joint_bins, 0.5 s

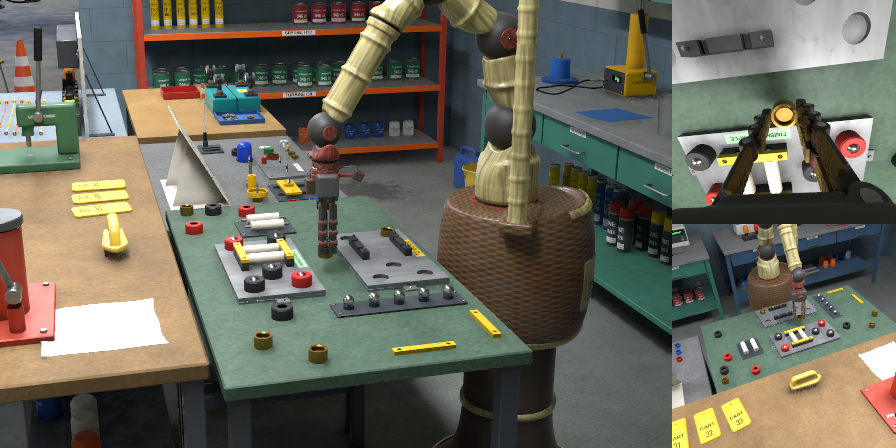R joints -38 10 34 104 -1 32 8, 414 295 66, 0 -1 -100, -51 86 -1, 36. Torso joints 248. Base. Camera -363 2380 832, 32 -90 -31, -94 -34 0

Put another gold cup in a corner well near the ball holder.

115 103 129 152 128 129 212 51 128 128 128 128
